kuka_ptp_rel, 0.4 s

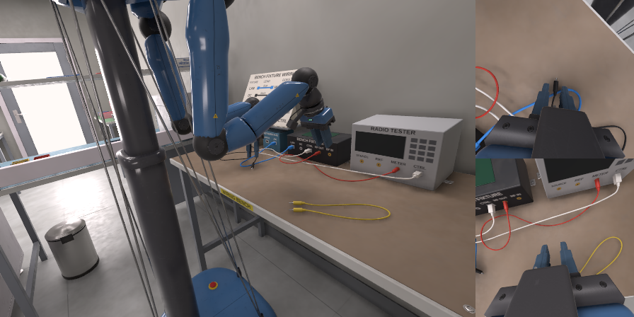R joints 14 -15 135 5 -96 -12, 398 -275 164, 41 -1 -91, 0 -100 0, 24. L joints -17 -1 103 19 -113 -123, 352 61 62, -28 -22 -93, -56 83 -3, 24. Torso joints 801. Base. Camera -255 -742 403, 52 79 -33, 81 -58 -11

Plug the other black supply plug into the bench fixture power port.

L: PTP_REL {A1 -7.35, A2 -4.32, A3 3.59, A4 -11.52, A5 8.07, A6 6.70}
L: GRIP(17.6)
